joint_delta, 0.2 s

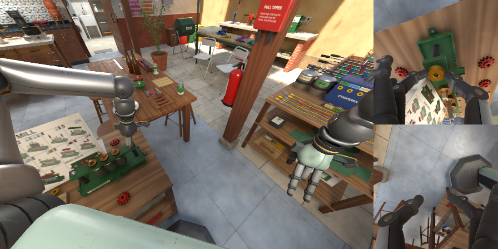R joints 133 62 -127 128 -79 16 -19, 415 -317 232, 1 0 -100, -99 17 0, 42, tips 0 -31 145, 23 100 132, 0 29 146, -23 100 131. L joints 124 53 -136 115 -78 8 171, 439 382 158, -10 19 -98, -89 -45 0, 25, tips 0 23 144, 23 -81 144, 0 -20 146, -23 -81 144. Torso joints 750. Base. Camera 133 18 678, 68 15 -72, 22 -98 0

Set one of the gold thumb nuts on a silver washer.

R500500500500500500500499t500501500i500503497m500501500r500503497 L501499501499499501499502t500501500i500500500m500500500r500500500 B500500500
